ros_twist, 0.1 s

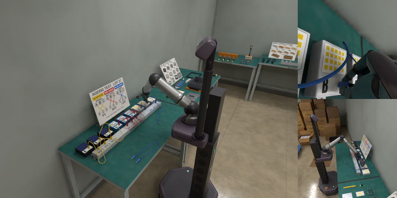R 634 -277 62, -20 -32 -93, 87 -50 -1, 0, tips 14 35 124, 16 55 126, 7 45 63, -10 43 56, -22 42 51. Base. Camera -325 1212 1040, 47 -75 -47, -85 -53 0

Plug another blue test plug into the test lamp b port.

twist: {linear: {x: 0.016, y: -0.004, z: 0.035}, angular: {x: 0.00, y: 0.00, z: 0.00}}
gripper: {position: 0.000}
thumb: {thumb_x: 0.000, thumb_y: 0.000, thumb_z: 0.000}
index: {index_x: 0.000, index_y: 0.000, index_z: 0.000}
middle: {middle_x: 0.000, middle_y: 0.000, middle_z: 0.000}
ring: {ring_x: 0.000, ring_y: 0.000, ring_z: 0.000}
little: {little_x: 0.000, little_y: 0.000, little_z: 0.000}
cmd_vel: {linear: {x: 0.000, y: 0.000}, angular: {z: 0.00}}
